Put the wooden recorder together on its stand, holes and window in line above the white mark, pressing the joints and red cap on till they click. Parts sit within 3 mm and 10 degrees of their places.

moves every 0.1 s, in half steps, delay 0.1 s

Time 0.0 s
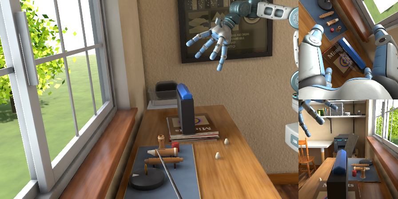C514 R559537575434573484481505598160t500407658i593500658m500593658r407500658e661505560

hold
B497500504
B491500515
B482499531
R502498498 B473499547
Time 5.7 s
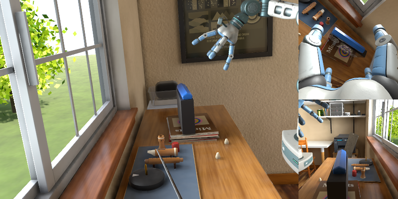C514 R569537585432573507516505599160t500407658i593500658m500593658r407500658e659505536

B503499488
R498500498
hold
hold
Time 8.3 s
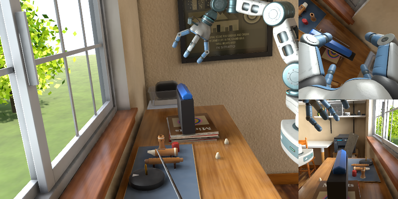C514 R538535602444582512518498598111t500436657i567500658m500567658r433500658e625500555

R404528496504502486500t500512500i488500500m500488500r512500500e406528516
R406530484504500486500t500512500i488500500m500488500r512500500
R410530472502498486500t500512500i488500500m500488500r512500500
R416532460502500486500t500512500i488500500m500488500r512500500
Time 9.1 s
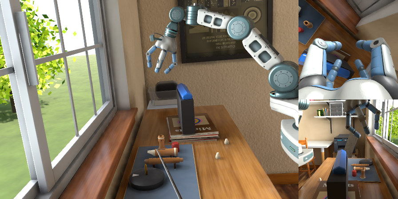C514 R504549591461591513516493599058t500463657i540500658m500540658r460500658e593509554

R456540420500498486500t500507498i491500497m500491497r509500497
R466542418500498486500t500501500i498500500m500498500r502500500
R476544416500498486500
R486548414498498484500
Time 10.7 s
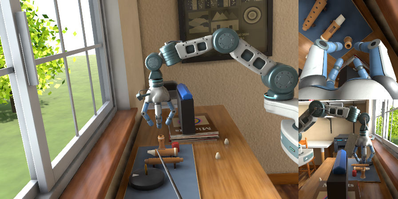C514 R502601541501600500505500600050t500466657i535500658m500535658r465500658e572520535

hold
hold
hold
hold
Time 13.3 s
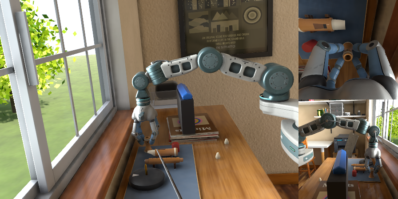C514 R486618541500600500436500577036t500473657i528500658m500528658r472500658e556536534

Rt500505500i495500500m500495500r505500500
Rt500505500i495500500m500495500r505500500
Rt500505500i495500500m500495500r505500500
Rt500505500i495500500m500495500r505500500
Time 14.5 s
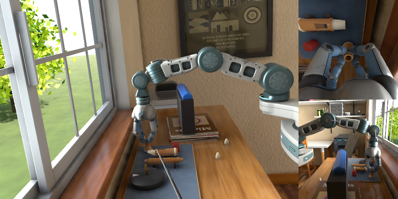C514 R486615541500600500436500577020t500481657i519500657m500521658r480500658e557534533

R502424450500470500500
R500434428502456498500
R500450412502448498500e502486454
R500462404500448500500
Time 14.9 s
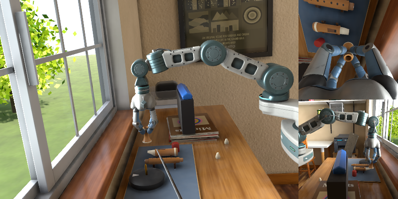C514 R486601529500600500419500558020t500481657i519500657m500520658r480500658e559528526

R502472404500452500500
R500480402500454500500
R500486396500454498500
R502490398500454498500
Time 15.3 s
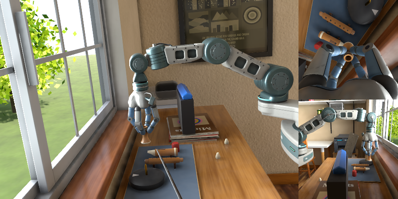C514 R486596511499600500405499530020t500481657i519500657m500520658r480500658e559526519

R502494400500452500500e494508450
R500500400500448500500
R500508406500444500500
R500516416500444500500
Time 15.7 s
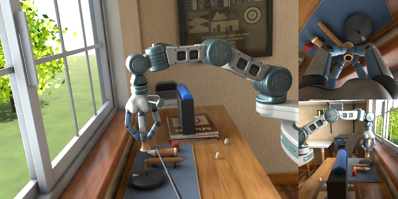C514 R487594487500600500401500490020t500481657i519500657m500520658r480500658e556528505

R500520442500456500500
R500518474500478500500
R500516496
hold
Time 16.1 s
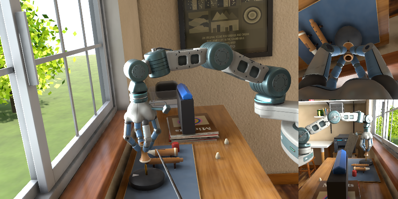C514 R486598477500600501406500465020t500481657i519500657m500520658r480500658e555529500

hold
hold
R500506500500500502500
R502512500500502502500
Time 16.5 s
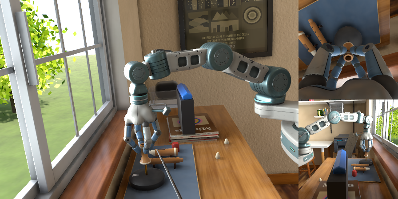C514 R486599477499600500406500465020t500481657i519500657m500520658r480500658e555529500

R502522498500502502500
R500530498
R500536500
R500538500
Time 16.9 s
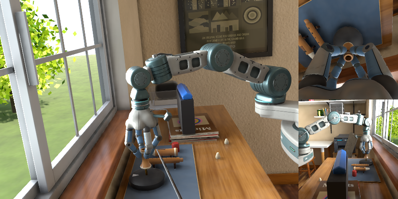C514 R487604477499600501406499466020t500481657i519500657m500520658r480500658e555530500

R500534500
R500526500e498516502
R500516500
R500510500t500510496i484500492m499482491r518500491
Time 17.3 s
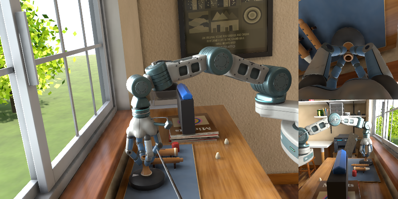C514 R487611477499600501406499466020t500481657i519500657m500520658r480500658e555533501

Rt500503498i494500497m500494497r506500497
Rt500499500i501500500m500501500r499500500
Rt500497500i503500500m500503500r497500500
Rt500495500i505500500m500505500r495500500
Rt500489500i511500500m500511500r489500500
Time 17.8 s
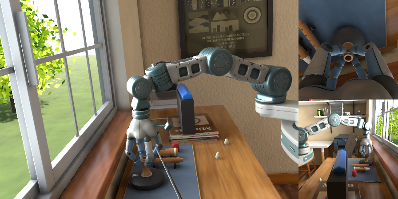C514 R487611477498600500406499466026t500478657i522500657m500523658r477500658e555534501

Ri509500500m500508500r491500500
Rt500494500r495500499
hold
hold
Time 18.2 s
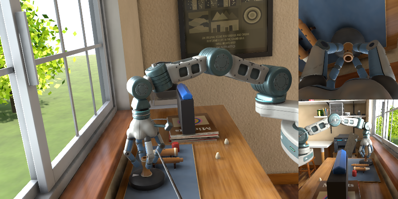C514 R487612477499600500406499466044t500469657i531500657m500532658r468500657e555534501

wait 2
R502476500t500494500i507500500m500506499r493500500
R504452502500498500500
R512440518500492500500t500495500m500505500
R524446538500484498500
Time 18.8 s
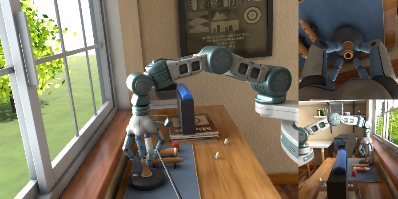C514 R487607477498600500406499465053t500464657i536500657m500536657r464500657e555532501

R538468560500476498500
R546496572500474498500
R548518574500474498500e546488554
R544534570500474498500
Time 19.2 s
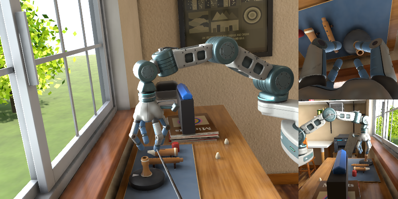C514 R495601490499600500414499450057t500462657i538500657m500538658r462500657e565524512

R538550558500474498500
R530560546500476500500
R516552526500486500500
R506536510
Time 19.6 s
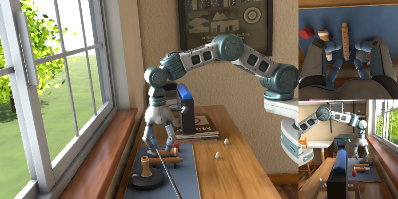C514 R503611501499600500424500435057t500462657i538500657m500538658r462500657e570525518

R500518500
hold
R500498500500500500500
hold
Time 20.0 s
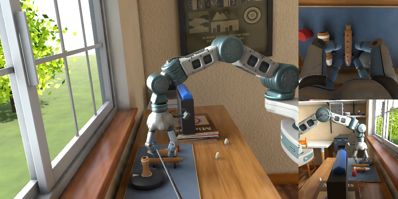C514 R503615502500600500424500435057t500462657i538500657m500538658r462500657e570526518

hold
R498518498
R498534498
R498540500
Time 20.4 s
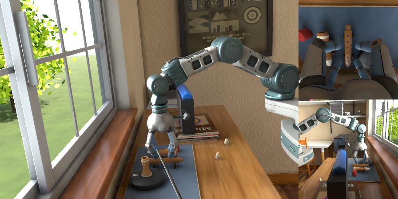C514 R503617501500600500424500435057t500462657i538500657m500538658r462500657e569527518

R500534502
R500524502
R500518500
R500510500
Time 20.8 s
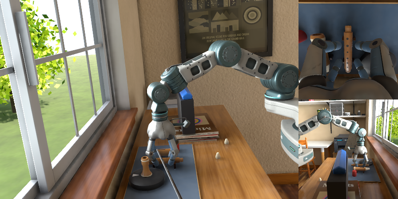C514 R502624502500600500424500435057t500462657i538500657m500538658r462500657e567530517

hold
hold
Rt500504500i495500500m500495500r504500500
hold
Rt500504500i495500500m500495500
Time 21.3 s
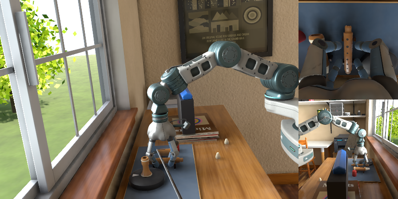C514 R503624502500600500424500435051t500465657i535500657m500535658r464500657e567530517

Rt500504500i495500500m500495500r504500500
Rt500504500i495500500m500495500r504500500
Rt500504500i495500500m500495500
Rt500504500i495500500m500495500r504500500
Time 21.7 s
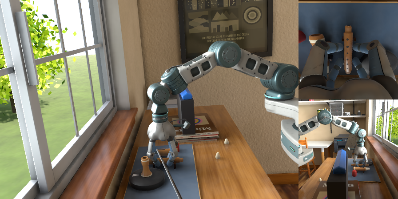C514 R503624502500600500424500435040t500470657i529500657m500529658r468500657e567530517

Rt500504500i495500500m500495500r504500500
Rt500504500i495500500m500500499
Rt500501500i498500499m500497499r501500500
Rt500511495i481500491m500479491r518500493
Rt500523488i465500479m500463479r534500481
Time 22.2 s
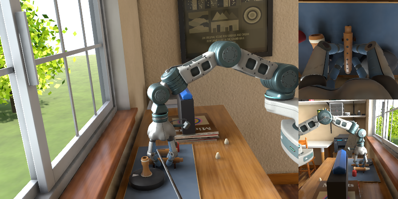C514 R503624502500600500424500435034t500473657i525500657m500526657r472500657e567530517

Rt500530482i457500469m500455468r543500470
Ri459500470m500458469
Ri460500471m500459470
hold
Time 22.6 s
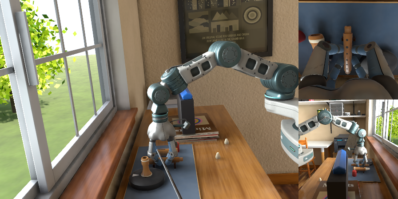C514 R503624502500600500424500434029t500475656i522500656m500523656r473500656e567530517

hold
R500486500
R500470498
R498446494502502506500e522478498
R496430490502502514500e536472498
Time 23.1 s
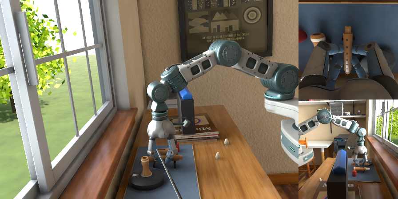C514 R502620502499600500424499435029t500475656i522500656m500523656r473500656e569527517

R496432486504500524500e552464494
R496446486504502532500e560458492
R494458482506502536500e560462488
R492458480506502538500e562466488
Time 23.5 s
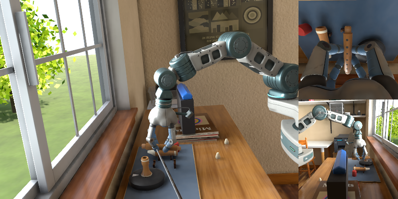C514 R501608499484599502424489435029t500475656i522500656m500523656r473500656e578522516

R492460478506502538500e558476486
R492460478506502538500
R490464476506502538500
R488466472504502538500
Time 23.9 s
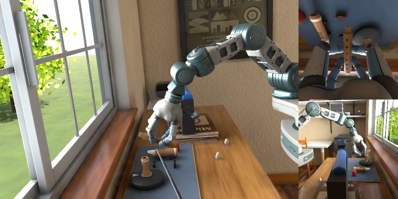C514 R498598494454589507430469436029t500475656i522500656m500523656r473500656e592515513

R488468472504502538500
R488470474506502540500i461499472m499460471r542499470
R488474472506502538500i461499472m499460471r542499470
R488478472506502538500i461499472m499460471r542499470
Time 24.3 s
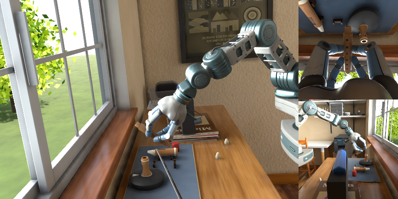C514 R495592489432572511440453435029t500475656i522500656m500523656r473500656e597514508

R486480474506502538500i461499472m499460471r542499470
R488482474506502538500i461499472m499460471r542499470e494512462
R488486474504504538500i461499472m499460471r542499470e484510458
R486490476504504540500i461499472m498460471r542499470e478520452
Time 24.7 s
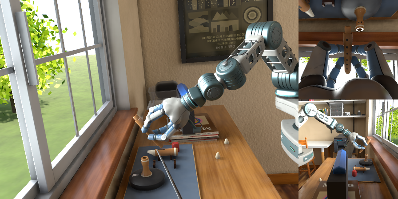C514 R492587483415551515454441434029t500475656i522500656m500523656r473500656e597517500

R488494480506502540500i461499472m498460471r542499470e474530448
R490496480506502538500i461498472m498460471r542499470e474548444
R490500482506502538500i461498472m498460471r542498470
R492504484506504538500i461498472m498460471r542498470
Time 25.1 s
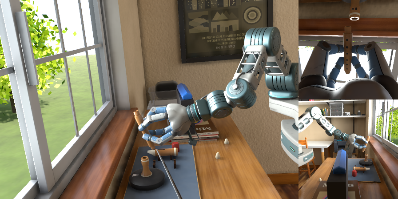C514 R489584479405525517470433432029t500475656i522500656m500523656r473500656e592526490

R492514486504504538500i461498472m498460471r542498470
R494522488504502534500i461498472m498460471r542498469
R496526494504500520500i461498472m498460471r542498469
R500520500502500508500i461498472m498460471r542498469
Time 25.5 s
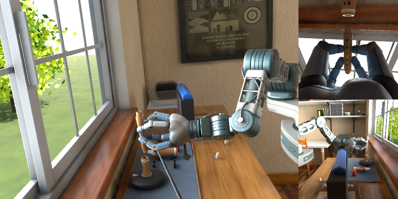C514 R487586476402502519485430430029t500475656i522500656m500523656r473500656e589539483

R500512502i461498472m498460471r542498469
Ri461498472m498460471r542498469
Ri461498472m498460471r542498469
Ri461498472m498460471r542498469
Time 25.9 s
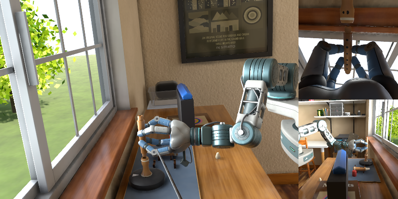C514 R487589476402499519487430430029t500475656i522500656m500523656r473500656e587544481

Ri461498472m498460471r542498469
R500502502i461498472m498460471r542498469
R500504502i461498472m498460471r542498469
R500508502i461498472m498460471r542498469
R500510500i461498472m498460471r542498469
R502512500i461498472m498460471r543498469
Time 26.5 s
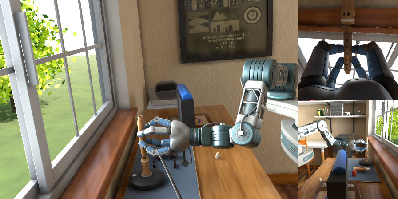C514 R487590477402499519487430430029t500475656i522500656m500523656r473500656e587546481

R502510500i461498473m498460472r543498469
R500508500i461498473m498460472r543498469
Ri461498473m498460472r543498469
Ri461498473m498460472r543498469
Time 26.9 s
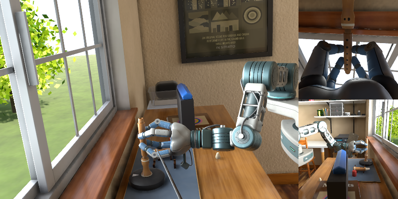C514 R487592476402498519487430430029t500475656i522500656m500523656r473500656e587547480

Ri461498473m498460472r543498469
Ri462498473m497460472r543498469
Ri462498473m497460472r543498469
Ri462498473m497460472r543498469
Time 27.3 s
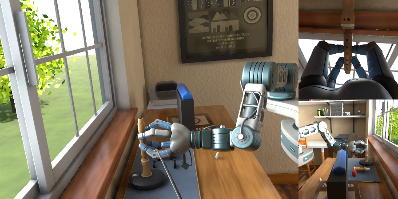C514 R487592476402498519487430430029t500475656i522500656m500523656r473500656e587547480

Ri462497473m497460472r543498469
R500510500i462497474m497460472r543498469
R500516500i462497474m497460472r543498469
R500520500i462497474m497460472r543498469
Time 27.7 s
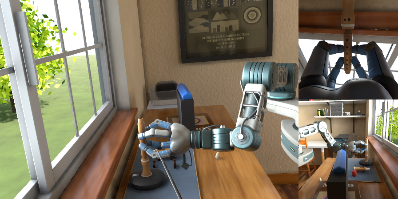C514 R487592477402498519487430429029t500475656i522500656m500523656r473500656e587547480

R500520500i462497474m497460472r543498469
R500522500i462497474m497460472r543498468
R500524500i462497473m497460472r543498468
R500518500t499527484i462497473m497460472r544498467
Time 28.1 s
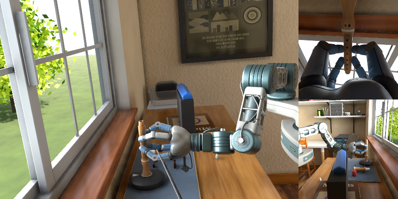C514 R487594477402498519488430429029t500475656i522500656m500523657r473500656e586550480

Ri462497473m497460472r544498467
R498510500i462497473m497460472r543497468
R500502500i462497473m497460471r543497468
R500496500i459500470m500458469r541500472
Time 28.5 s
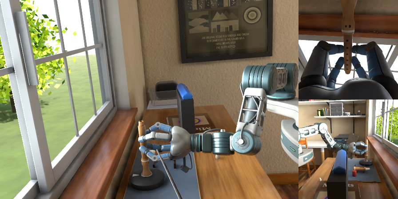C514 R487594477402498519488430429029t500475656i523500656m500523657r474500656e586549480

R500492500
R500492500
hold
R500498500
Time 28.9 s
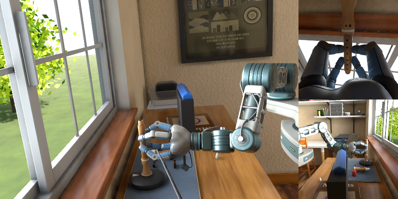C514 R487593477402499519487430430029t500475656i522500656m500523656r474500656e587548480

hold
hold
hold
hold
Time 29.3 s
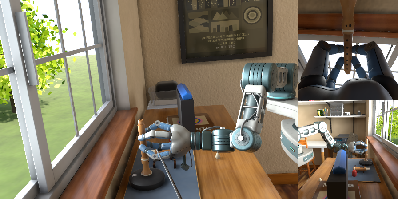C514 R487593477402499519487430430029t500475656i522500656m500523656r474500656e587548480

hold
hold
hold
hold
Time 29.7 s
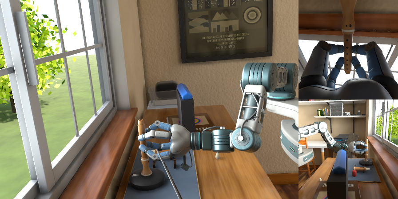C514 R487593477402499519487430430029t500475656i522500656m500523656r474500656e587548480

hold
R500504500
R500508500t500521489i468500480m500467479r533500481
Rt500508497i488500495m500488495r512500495
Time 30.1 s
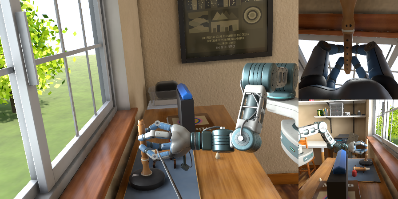C514 R487593477402499519487430430029t500475656i522500656m500523656r474500656e586548480

Rt500499500i501500500m500501500r499500500
Rt500497500i503500500m500503500r497500500
Rt500495500i504500500m500504500r495500500
Rt500490500i512500499m500512499r490500500
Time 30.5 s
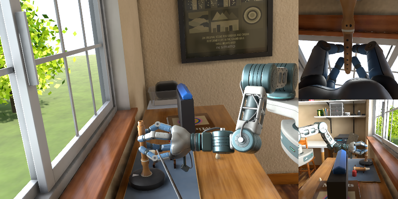C514 R487594477402499519487430430036t500472656i526500657m500526657r471500657e586548480

Rt500488501i513500500m500513500r489500501
Rt500494501i509500500m500509500r494500501
Rt500499501i503500501m500503501r499500501
Rm500499500
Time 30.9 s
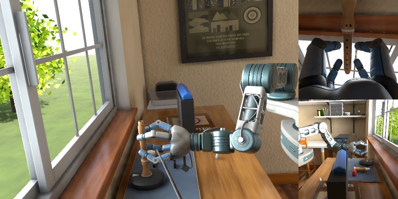C514 R487594477402499519487430430057t500462657i538500657m500538657r462500658e586548480

Rm500499500
Rr501500500
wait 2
Rt500505500i495500500m500495500r506500500
hold
Rt500505500i495500500m500495500r506500500
Rt500505500i495500500m500495500r506500500
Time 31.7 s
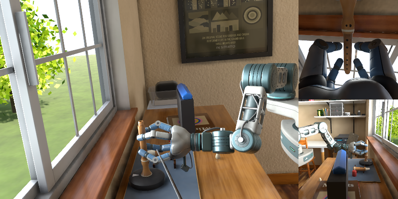C514 R487594477402499519487430430048t500467657i534500657m500534657r467500658e586548480

Rt500505500i495500500m500495500r506500500
Rt500505500i495500500m500495500r506500500
Rt500505500i495500500m500495500r506500500
Rt500505500i495500500m500501500r501500499
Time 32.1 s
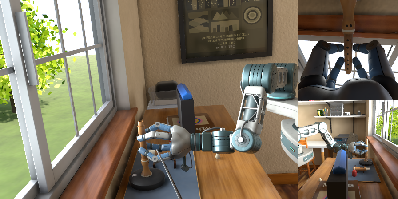C514 R487594477402499519487430430038t500473657i528500658m500529658r472500658e586548480

Rt500505497i491500496m500490496r511500495
Rt500517491i473500485m500472485r529500484
Rt500526484i459500472m500457472r542500472
Rt500528483i457500469m500456469r544500469
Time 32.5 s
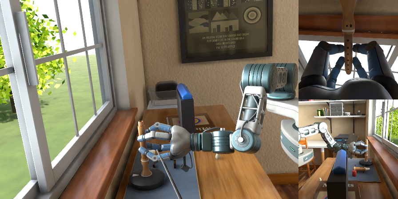C514 R487594477402499519487430430033t500475656i526500657m500527657r475500657e586548480

R500502498
R500506498
R502510498
R502512500
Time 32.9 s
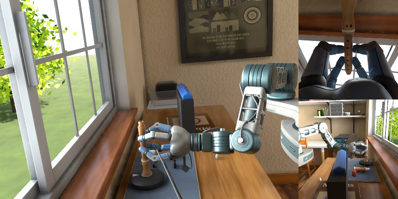C514 R487594477402498519487430429030t500477655i525500656m500526656r476500656e586549480

R500514498498504498500
R498514496498514498500
R498512494500522498500
R498512494500524498500
